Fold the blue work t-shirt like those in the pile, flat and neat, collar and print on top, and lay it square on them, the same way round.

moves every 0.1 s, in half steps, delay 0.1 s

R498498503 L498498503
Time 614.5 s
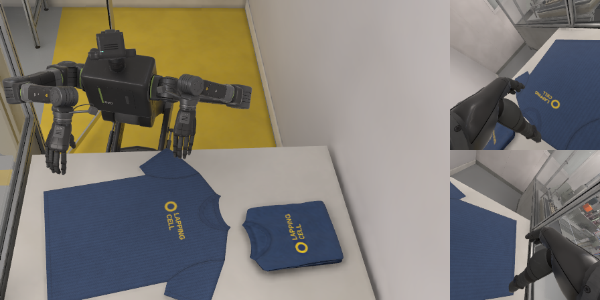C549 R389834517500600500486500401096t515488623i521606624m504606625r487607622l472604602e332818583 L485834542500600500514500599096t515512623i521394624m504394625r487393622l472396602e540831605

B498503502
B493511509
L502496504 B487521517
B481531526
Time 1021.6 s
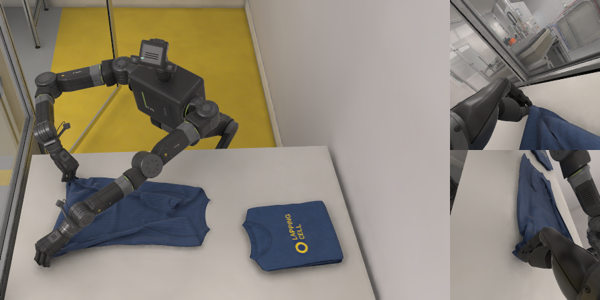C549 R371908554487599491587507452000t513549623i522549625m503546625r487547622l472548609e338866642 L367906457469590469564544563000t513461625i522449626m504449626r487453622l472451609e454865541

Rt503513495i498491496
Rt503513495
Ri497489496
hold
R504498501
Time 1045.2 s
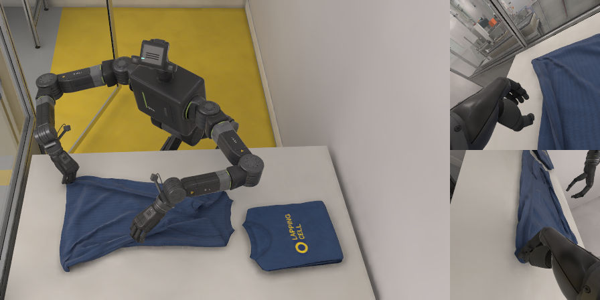C549 R371911553487599491587507452000t513551623i521547625m502547625r487547622l472548609e338867642 L453889479490599493579512560032t515477624i521430625m504430625r488429622l472427609e551852529

L405498464496490502500
L404502462496490502500e406494469
L403502464496492502500e404494475
L401504466496492502500e398498481
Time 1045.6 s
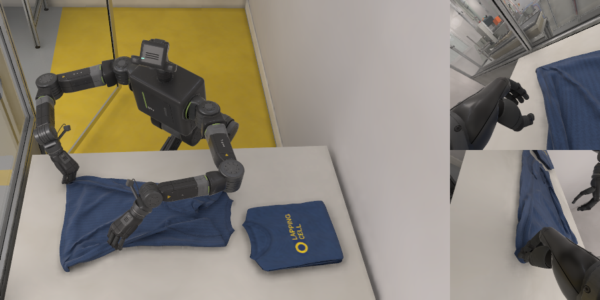C549 R371911553487599491587507452000t513551623i521547625m502547625r487547622l472548609e338867642 L433890471489599491575514564032t515477624i521430625m504430625r488429622l472427609e533852521

L403508467498492503500e395502485
L406510466498490503500
L410512467496490502500
L416512469497492500500
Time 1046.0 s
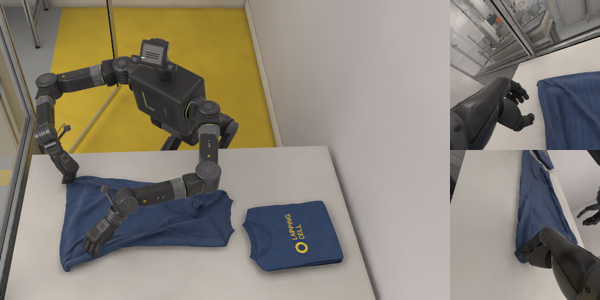C549 R371911553487599491587507452000t513551623i521547625m502547625r487547622l472548609e338867642 L414892464488599489571516569032t515477624i521430625m504430625r488429622l472427609e512852518

L424512472497492500500
L436514476496492502500
L448514480496492502500
L460514481497494500500
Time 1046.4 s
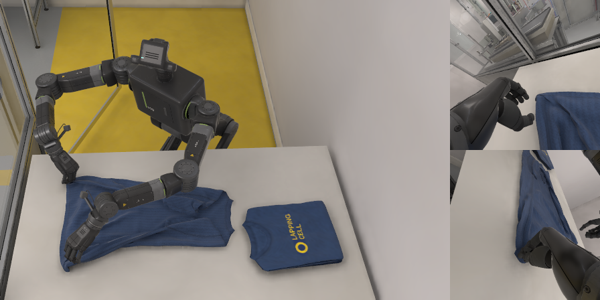C549 R371911553487599491587507452000t513551623i521547625m502547625r487547622l472548609e338867642 L399895459488599488567517572032t515477624i521430625m504430625r488429622l472427609e492854520

L466512483497494500500
L473512486
L481514489499496502500
L487520491499496502500
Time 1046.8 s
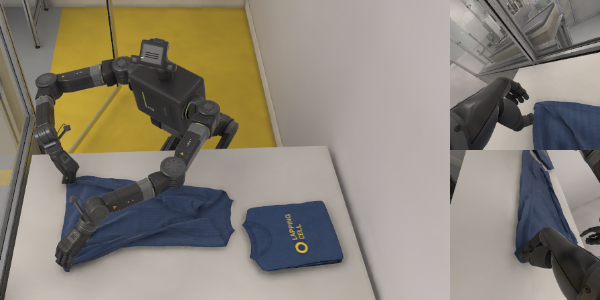C549 R371911553487599491587507452000t513551623i521547625m502547625r487547622l472548609e338867642 L392897456488598486565518574032t515477624i521430625m504430625r488429622l472427609e480855524

L492522494
L494522495
L494518498
L497516498500498500500
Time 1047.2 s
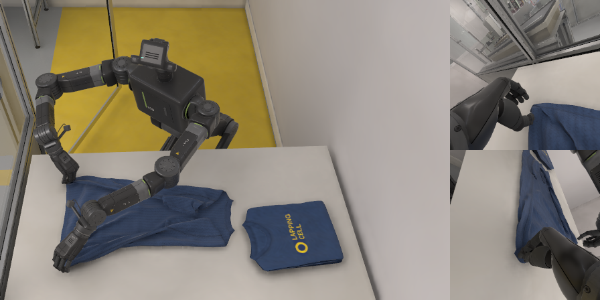C549 R371911553487599491587507452000t513551623i521547625m502547625r487547622l472548609e338867642 L389902454488598486564519575032t515477624i521430625m504430625r488429622l472427609e475858526

L498510499
L502504501
hold
hold
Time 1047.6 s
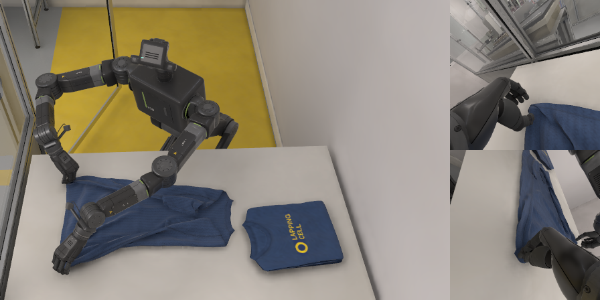C549 R371911553487599491587507452000t513551623i521547625m502547625r487547622l472548609e338867642 L389904454488598486563518576032t515477624i521430625m504430625r488429622l472427609e472859527

hold
L502498501
hold
L500502503
L502508501
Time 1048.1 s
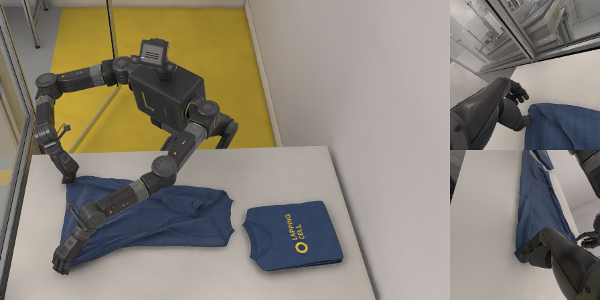C549 R371911553487599491587507452000t513551623i521547625m502547625r487547622l472548609e338867642 L389904454488598486563518575032t515477624i521430625m504430625r488429622l472427609e472859528

L502512501
L502512501499500502500
L503512502
L503512502
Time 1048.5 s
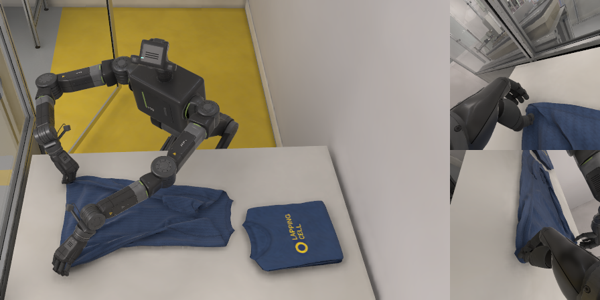C549 R371911553487599491587507452000t513551623i521547625m502547625r487547622l472548609e338867642 L388907453488598486563519575032t515477624i521430625m504430625r488429622l472427609e471860528

L503508502
L502504501
hold
hold
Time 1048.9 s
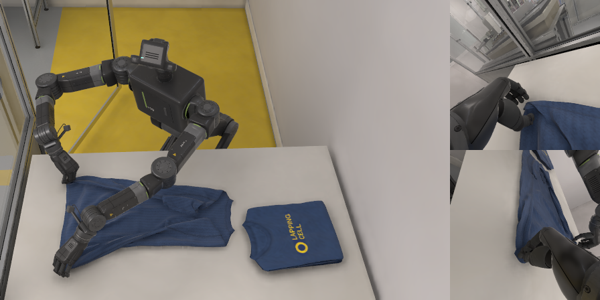C549 R371911553487599491587507452000t513551623i521547625m502547625r487547622l472548609e338867642 L389909453487598485563519575032t515477624i521430625m504430625r488429622l472427609e471862528

L503498502
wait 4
L505498504
hold
L505498504
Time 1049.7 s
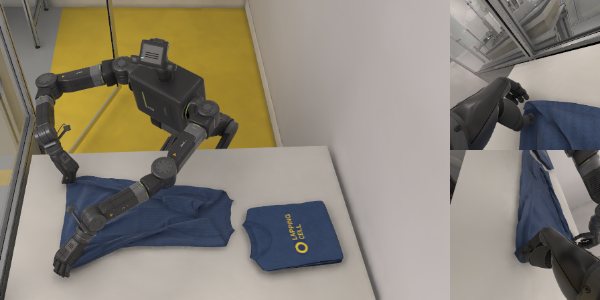C549 R371911553487599491587507452000t513551623i521547625m502547625r487547622l472548609e338867642 L389909453487598485563519575032t515477624i521430625m504430625r488429622l472427609e471862528

hold
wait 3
L500500503
L502502501
L502504501
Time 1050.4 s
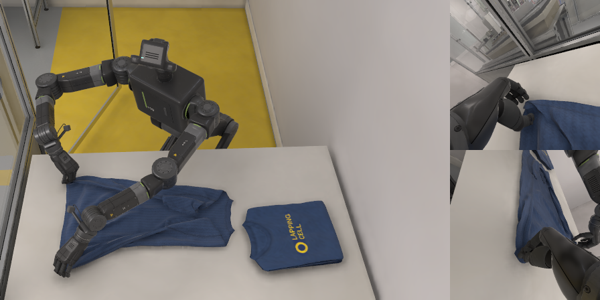C549 R371911553487599491587507452000t513551623i521547625m502547625r487547622l472548609e338867642 L389909453487598485563519575032t515477624i521430625m504430625r488429622l472427609e472862528

L502504501
L500506503
L502506501
hold
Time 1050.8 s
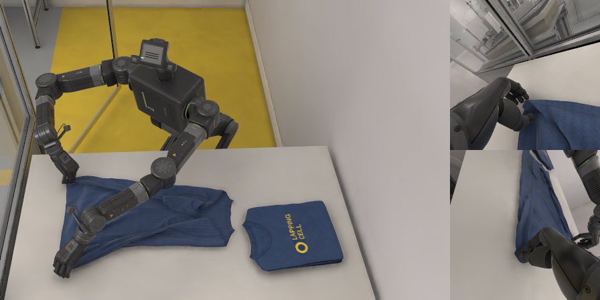C549 R371911553487599491587507452000t513551623i521547625m502547625r487547622l472548609e338867642 L389910453487598485563519575032t515477624i521430625m504430625r488429622l472427609e471862528

Lt501501500r500501500l500501500
L503506502t501497500i500502500m500501500r500506500l500506500
Lt501493499i500505499m500502500
Lt501493499
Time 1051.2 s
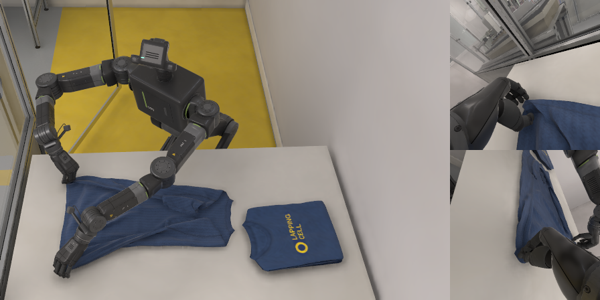C549 R371911553487599490587507452000t513552623i521547625m502547625r487547622l472548609e338867642 L389910453487598486563519575031t515476624i521430625m504430625r488431622l472429609e470862529

R499506502 L503504500t500497500m500502500r500502500l500503500
Lt500501501r500502500
R500504503 Lr500502500l500502500
Lt500503501i500500501r500502500l500502500
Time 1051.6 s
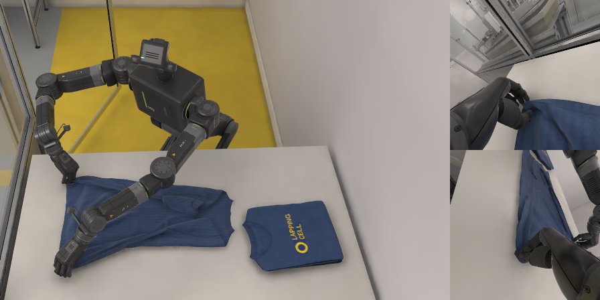C549 R371911553487599490587507452000t513552623i521547625m502547625r487547622l472548609e338867642 L389911453487598486563519575021t516470623i521435624m504432625r488436622l473434609e470863529

Lr500502500
Lt500501500i500501500m500501500
L503504502t500491498i500506498m500504499l500501500
Lt502480493i499512496m500507498r500501500
L503504502t503472488i499515495m500509497l500501500
Lt503478490i499512496m500507498r500502500l500502500
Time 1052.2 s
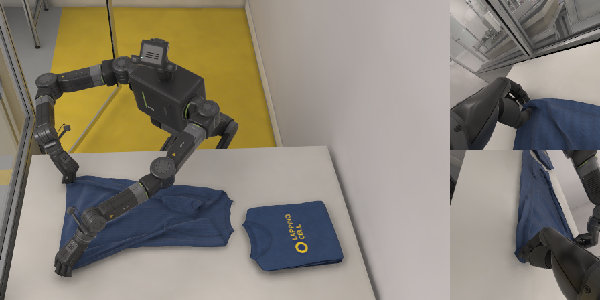C549 R371911553487599490587507452000t513552623i521547625m502547625r487547622l472548609e338867642 L389911453488598486563519575008t516462621i521440623m504436624r488439622l473437609e470863529

L502500501t502484493i500511497m500505499r500502500l500503500
L502502501t503484493i500513496m500505499r500503500l500503500
Lt503483492i500515495m500506498r500503500l500503500
L503502502t503482491i499516494m501506498r500504500l500503500
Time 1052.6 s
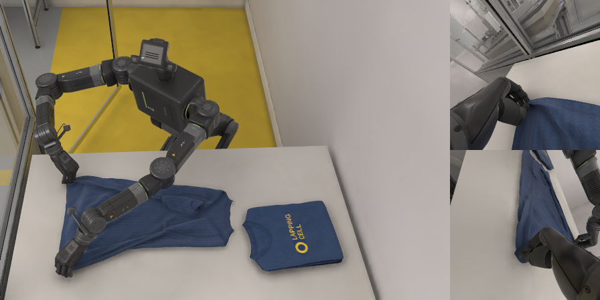C549 R371911553487599491587507452000t513552623i521547625m502547625r487547622l472548609e338867642 L388912453487598485563519575000t516455619i521441624m504441623r488441622l473439609e470863529

L503504502m501506498l500503500
hold
L502504501t503481491i499516494m500506498r500501500
Li499517494r500501500l500501500
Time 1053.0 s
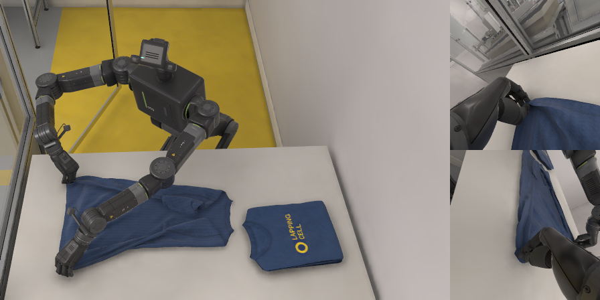C549 R371911553487599490587507452000t513552623i521547625m502547625r487547622l472548609e338867642 L388912453487598485563520575000t516455620i521442624m504443623r488445622l473443609e470863529

Lm500507498
L503506502t503481490i498518493r500502500l500501500
R500506500 Lt503480490m501508497l500502500
Li499519493
hold
Lr500501500
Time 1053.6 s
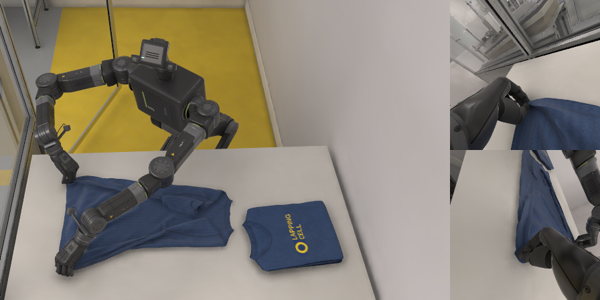C549 R371911553487599490587507452000t513552623i521547625m502547625r487547622l472548609e339867642 L388912453487598485563520575000t515455620i520442625m504443624r488447622l473445609e469863530

Lt503478489i499519492m500508497l500501500
R500504503
Lr500501500
Li498520492m500509497
L503504502
Ll500501500
Lt505477488r500501500
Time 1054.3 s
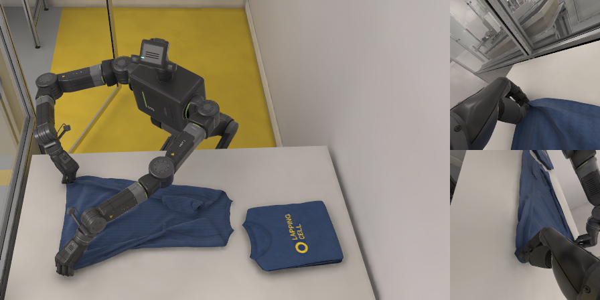C549 R371911553487599490587507452000t513552623i521547625m502547625r487547622l472548609e338867642 L388912453487598485563520575000t514455621i517441626m503444625r488449622l473446609e469863530

L506506502i503521491m502508496
hold
hold
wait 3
L504502501498500499500
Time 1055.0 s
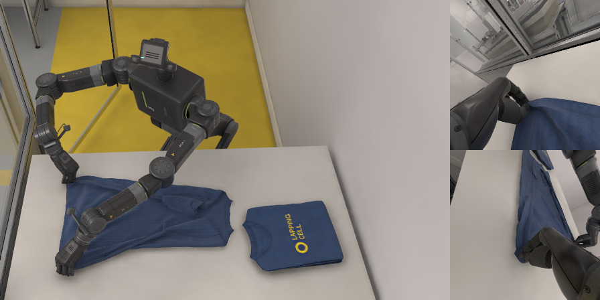C549 R371911553487599490587507452000t513552623i521547625m502547625r487547622l472548609e338867642 L388912453487598485563520575000t514455621i517441626m504444625r488450622l473447609e469863529

L506498499
L506494499499500502500
L507488497498498503500
L507482497
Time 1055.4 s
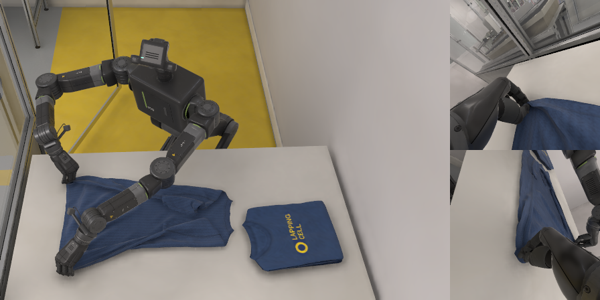C549 R371911553487599491587507452000t513552623i521547625m502547625r487547622l472548609e338867642 L388911452487598484563521575000t514455621i517441626m504444625r488450622l473447609e470863529

L508476496495500504500
L506472495494500505500
L507470493494500505500
L507468493494500505500
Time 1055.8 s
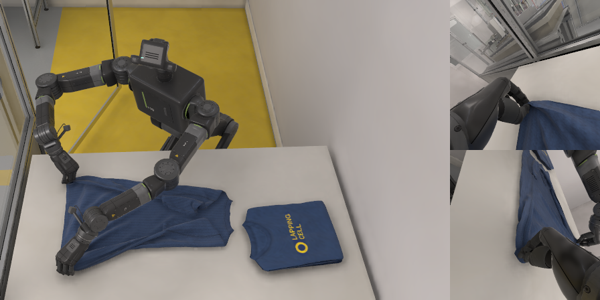C549 R371911553487599491587507452000t513552623i521547625m502547625r487547622l472548609e338867642 L389907451484597481562525575000t514455621i517441626m504444625r488450622l473447609e474862527

L507466493494500505500
L509466491493500507500
L509466491493500507500
L511468491493500507500
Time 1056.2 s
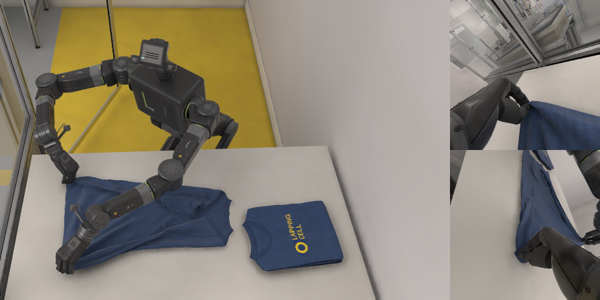C549 R371911553487599491587507452000t513552623i521547625m502547625r487547622l472548609e338867642 L390901449480595476561531573000t514455621i517441626m504444625r488450622l473447609e478860525

L509468494493500507500
L506472499494500505500
L499474504494502505500
L492478514494502505500
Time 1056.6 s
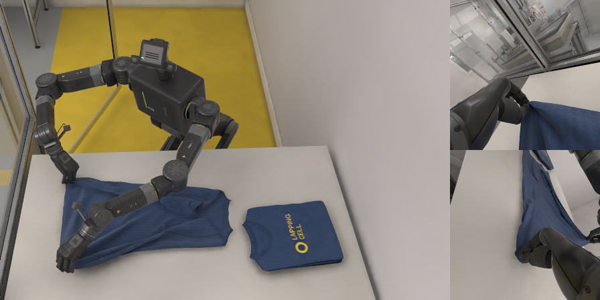C549 R371911553487599491587507452000t513552623i521547625m502547625r487547622l472548609e338867642 L391895448477593472560537572000t514455621i517441626m504444625r488450622l473447609e482859523

L488480523494502505500
L486484529495502504500
L486488529495502504500e508492496
L488492531
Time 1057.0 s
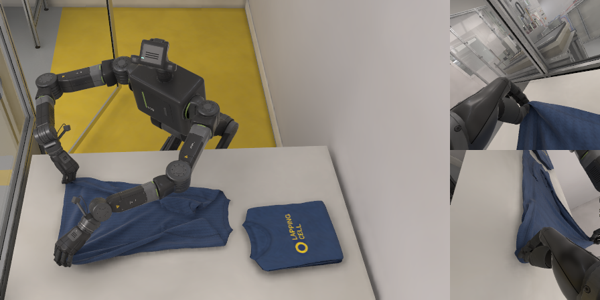C549 R371911553487599491587507452000t513552623i521547625m502547625r487547622l472548609e338867642 L389891452473591468559541569000t514455621i517441626m504444625r488450622l473447609e485858522

L488494531498502503500
L488494531
L489496529499502502500
L491498526499502502500
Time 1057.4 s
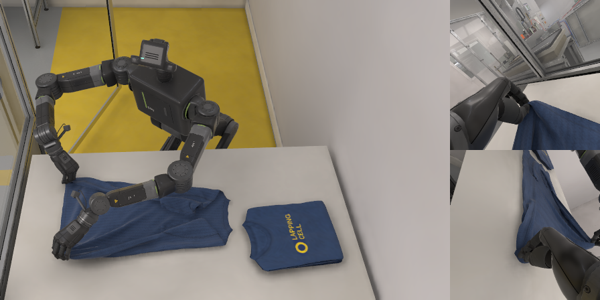C549 R371911553487599491587507452000t513552623i521547625m502547625r487547622l472548609e338867642 L386891457472590467559544568000t514455621i517441626m504444625r488450622l473447609e487857521

L493498520
L497498515499500502500
L498498513
hold
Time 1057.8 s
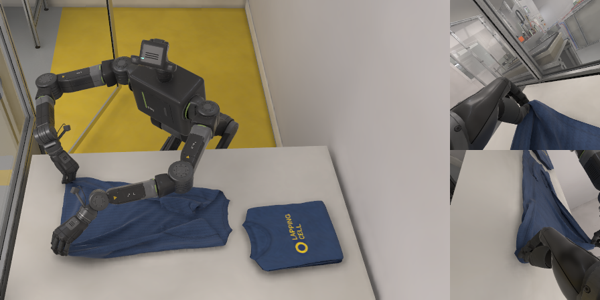C549 R371911553487599491587507452000t513552623i521547625m502547625r487547622l472548609e338867642 L384890461470589466559545567000t514455621i517441626m504444625r488450622l473447609e488858521

L499498504
hold
hold
hold
hold
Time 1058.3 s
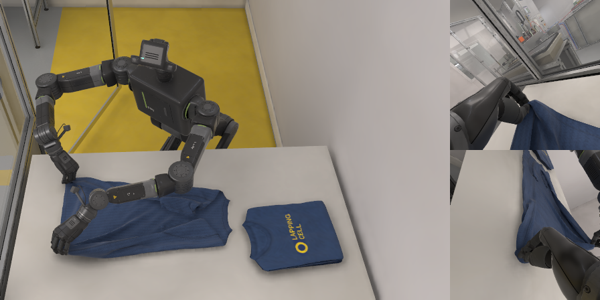C549 R371911553487599491587507452000t513552623i521547625m502547625r487547622l472548609e338867642 L384890461470589466559545567000t514455621i517441626m504444625r488450622l473447609e488858521

hold
L500498500
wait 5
L500498503
L499498509
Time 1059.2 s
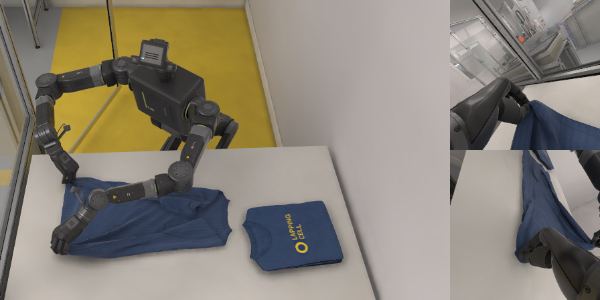C549 R371911553487599491587507452000t513552623i521547625m502547625r487547622l472548609e338867642 L384890461470589466559545567000t514455621i517441626m504444625r488450622l473447609e487858521

L498500516497500500500
L496502526496500502500
L494504535498498503500
L492506541498498503500
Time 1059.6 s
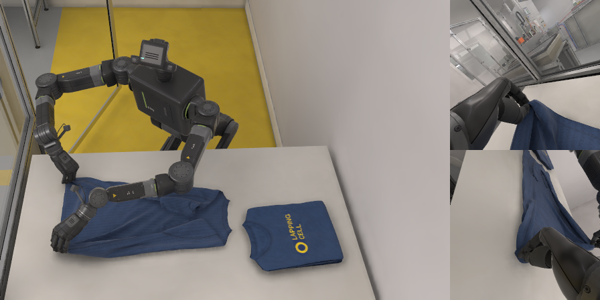C549 R371911553487599491587507452000t513552623i521547625m502547625r487547622l472548609e338867642 L383891464470589465559546566000t514455621i517441626m504444625r488450622l473447609e488859521

L493508540495498504500
L493512537
L494516535498498503500
L494518535498498503500
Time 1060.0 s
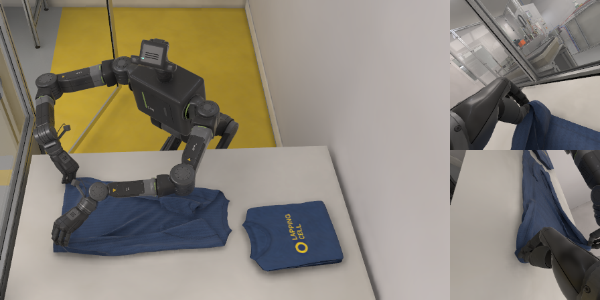C549 R371911553487599491587507452000t513552623i521547625m502547625r487547622l472548609e338867642 L382893471468587463557549566000t514455621i517441626m504444625r488450622l473447609e489862521

L494522535e498516503
L495524531498500503500e496514502
L495526531496498502500
L496528529
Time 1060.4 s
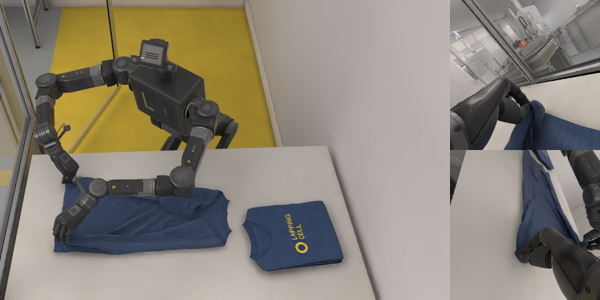C549 R371911553487599491587507452000t513552623i521547625m502547625r487547622l472548609e338867642 L380897478467586461556551566000t514455621i517441626m504444625r488450622l473447609e489865521

L496526526499498502500
L498522520
L499522519
L498516516499498502500
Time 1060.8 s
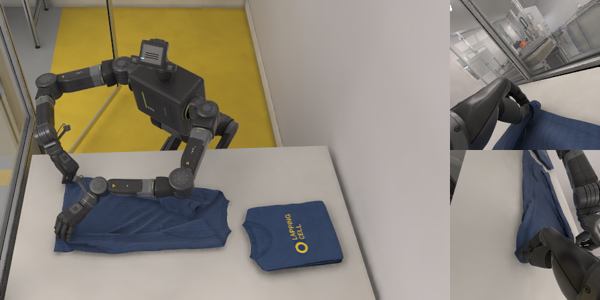C549 R371911553487599491587507452000t513552623i521547625m502547625r487547622l472548609e338867642 L379903483467585459554552566000t514455621i517441626m504444625r488450622l473447609e488869522

L499514512
L500510510
L501506506
L501504506
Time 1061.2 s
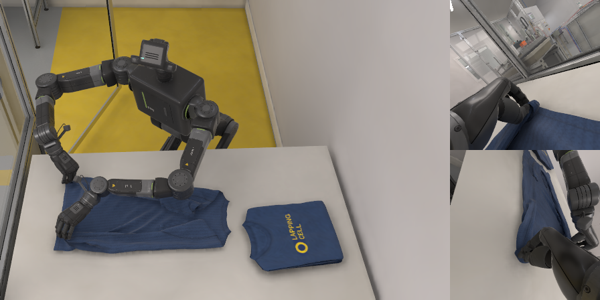C549 R371911553487599491587507452000t513552623i521547625m502547625r487547622l472548609e338867642 L379906485467585459553553566000t514455621i517441626m504444625r488450622l473447609e488872523

hold
hold
hold
Rt506523488i498486493m502494496r500502500l500503500 L500496500t504481491i503518493m500506497r500498500l499498500
Rt504502497i500501499m501507500r500507500l498512501 L500494500t502498498i503506497m500496499r499489501l499493501
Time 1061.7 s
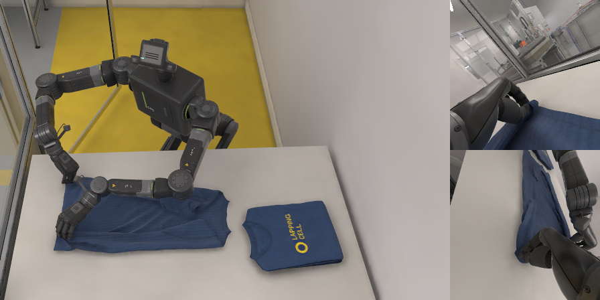C549 R371911553487599491587507452000t513552623i521547625m502547625r487547622l472549609e338867642 L379907486467585459553553566000t514455621i517441626m504444625r488450622l473447609e488872523

Rt503482502i501521502m501522501r498525502l500520501 Lt500518503i503490499m500488500r500484500l498482501
Rt502467503i501525501m500523501r499524500l500521500 L502494501t499526503i501485499m501487500r500482500l500481500
Rt502467504i500529501m500517501r501517499 Lt500527503i501483500m500485501r501489499l501488499
Ri499526501m501513500r502507499l501508499 L503494500t500513501i500491501m500491501r500491500l501493499
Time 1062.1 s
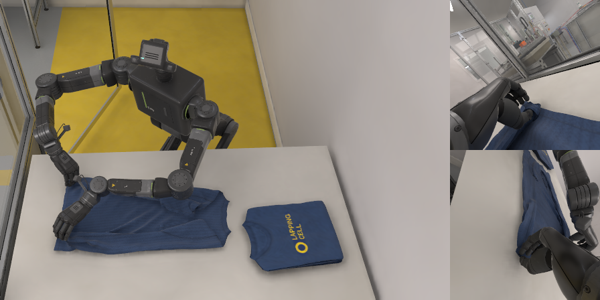C549 R370911553487599491587507452016t514532624i522560624m503567625r486571622l471570610e338867642 L378906486467585459553553566027t515474624i521430625m504432625r488431622l472429610e487872523

Ri498520500m502508500l501505499 L503494500t500503500i500498500r500495500l500496499
R502504501i499515500m501504500 L503494500t500499500i500501500m500499500
R502502501i500511501 L502494501i500501500
R502498501m500499500 L502494501l500499500
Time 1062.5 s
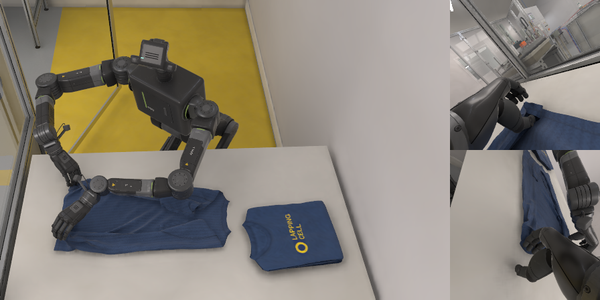C549 R370911554487599490587507452043t515520624i520580623m504576625r488575622l472577609e338867642 L379905486467585459553553566041t515481624i521426625m504425625r488425622l472424609e488872523

R502496501i501504502 L502488501
R502494501i501501501 L503484502501502498500
R503490500i501498501 L504478501
R504486501i501496501 L503472502502502497500
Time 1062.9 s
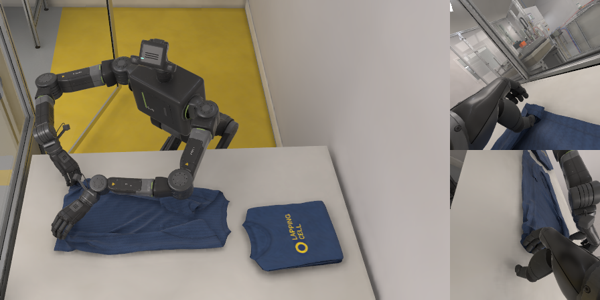C549 R370910554487599491587507452045t515519624i520583625m504575625r488575622l472577609e338867642 L379903486467585459554552566040t515481624i521426625m504425625r488425622l472423609e488871523

R504482501500500500500i500494501 L505468504502502497500e501472496
R502482501i500493500 L506464505505504496500
R502482501 L509464504506508495500
R502480501 L513464507507510493500
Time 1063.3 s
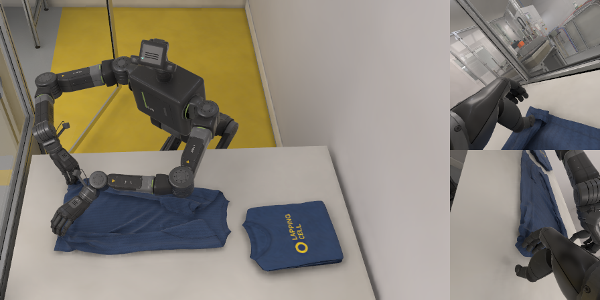C549 R371907554487599491587507452041t515519624i521576626m504575625r488575622l472577609e338866642 L379898487468587462557549566040t515481624i521426625m504425625r488425622l472423609e488866522

R503478502 L522464511510514490500
R503476502501500498500 L533464516512516487500
R504476501 L542464521512518487500
R503476500502500497500 L548468525513520485500
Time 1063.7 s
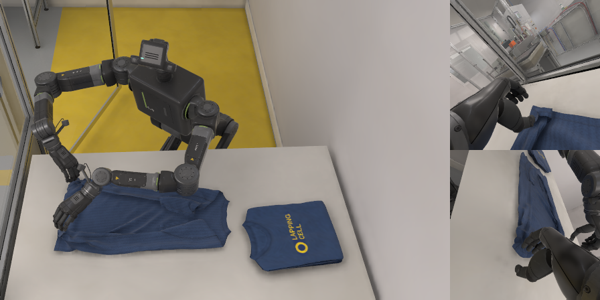C549 R371903554488599491587506452040t515519624i521575626m504575625r488575622l472577609e338864641 L384891489472591471566540563040t515481624i521426625m504425625r488425622l472423609e493860520

R503478500505500496500 L554472527513520485500
R503476500504500495500 L556476528513518485500e548468495
R506476499504500495500 L555484530512518487500e547472497
R504474501504500495500 L550488529511518485500
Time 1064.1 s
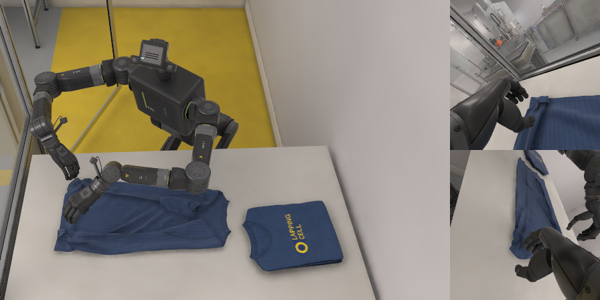C549 R371899554491599494588505452040t515519624i521575626m504575625r488575622l472577609e338863640 L395886495478596482578528557040t515481624i521426625m504425625r488425622l472423609e503853518

R507476500505500494500 L549492528511520485500
R507476500505500494500 L548492530508520486500
R507478500504500495500 L549494531508520486500
R507476500504500495500 L549494531508520486500
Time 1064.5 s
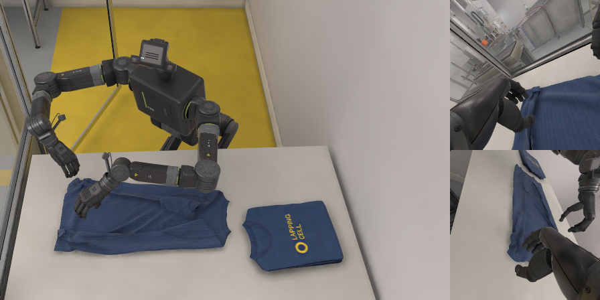C549 R372895553495600497588503452040t515519624i521575626m504575625r488575622l472577609e339862638 L404885501486599491587517547040t515481624i521426625m504425625r488425622l472423609e511850518

R507478500504500495500 L548494530507518487500
R507478500504500495500 L543496529507516487500
R507482500502500497500 L540498527505514489500
R506484499502500497500e502488494 L534496525505514489500
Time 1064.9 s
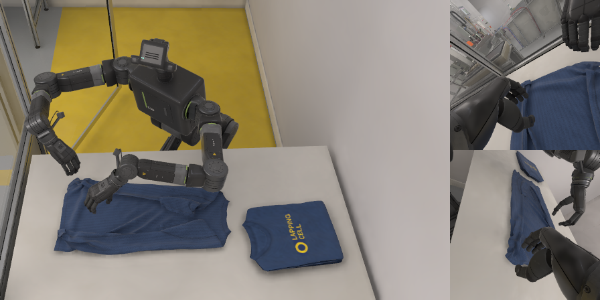C549 R374891553498600499588501452040t515519624i521575626m504575625r488575622l472577609e339860636 L414885507493600496593507536040t515481624i521426625m504425625r488425622l472423609e517849518

R504486501 L531496522504512491500
R504488501501500498500 L524496518503510492500
R504492501501500498500 L519498514
R504492501 L515498511502504497500
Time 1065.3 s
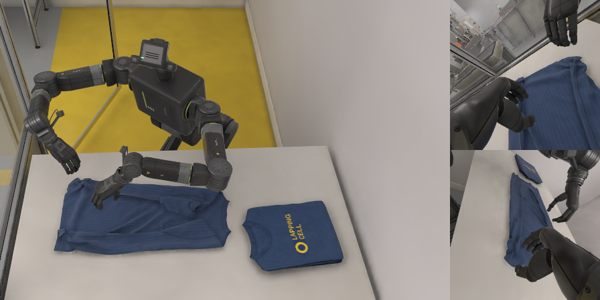C549 R375888553500600500588500452040t515519624i521575626m504575625r488575622l472577609e339858636 L420884511499600499596501529040t515481624i521426625m504425625r488425622l472423609e521848519

hold
hold
hold
hold
hold
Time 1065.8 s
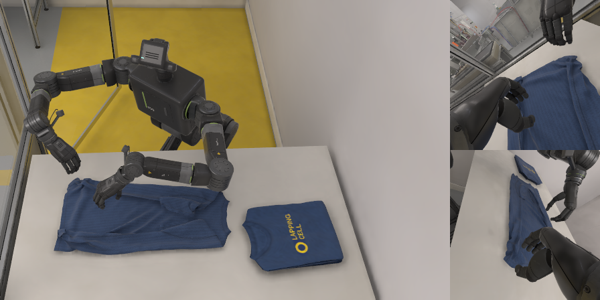C549 R375888553500600500588500452040t515519624i521575626m504575625r488575622l472577609e340858635 L421884511500600500596500528040t515481624i521426625m504425625r488425622l472423609e522848519

R500498503
R498500503
hold
R500498503
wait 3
B500500508
